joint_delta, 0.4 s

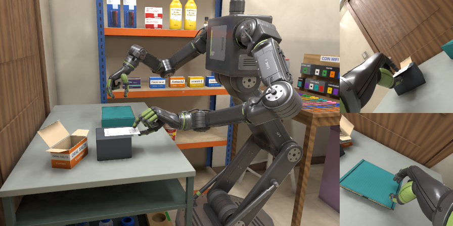R joints 44 35 -45 107 39 -78 54, 522 -121 128, -4 26 -96, 100 1 -4, 41, tips 15 18 124, 24 74 126, 7 74 126, -10 40 66, -21 39 59. L joints 14 55 -63 112 -69 -62 116, 479 246 79, 84 2 -54, -53 -1 -84, 8, tips 15 -30 125, 16 -63 126, 7 -44 74, -10 -40 67, -22 -39 60. Torso joints 423. Base. Camera 593 1127 372, -24 -94 -26, -97 24 2

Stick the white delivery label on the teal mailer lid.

R474539555477565582465492t500506500i500496500m499495499r500500499l501499500 L500500500501501500499492t500492500i501511500m500500500r499500499l501500500 B500500500
